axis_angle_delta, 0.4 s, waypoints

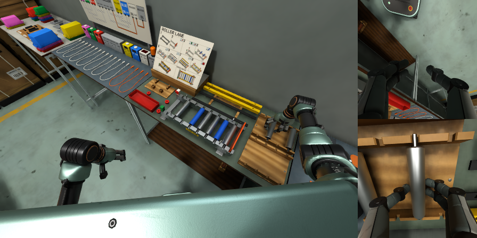R 473 -608 30, 0 0 -100, 64 76 0, 29, tips 0 -23 146, 12 23 147, -12 23 147. L 331 269 129, 21 0 -98, -15 99 -3, 36, tips 0 27 145, 12 -26 146, -12 -26 147. Base. Camera 124 -7 731, 55 -4 -83, -8 -100 0

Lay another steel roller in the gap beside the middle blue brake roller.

right position: 0.0 0.0 0.0; gripper: 1.0; thumb: 0.0 3.6 -1.9; index: 0.0 -2.7 -1.2; middle: 0.0 -2.7 -1.2
left position: 0.0 0.0 0.0; gripper: 3.6; thumb: 0.0 0.0 0.0; index: 0.0 -0.1 0.0; middle: 0.0 0.0 0.0
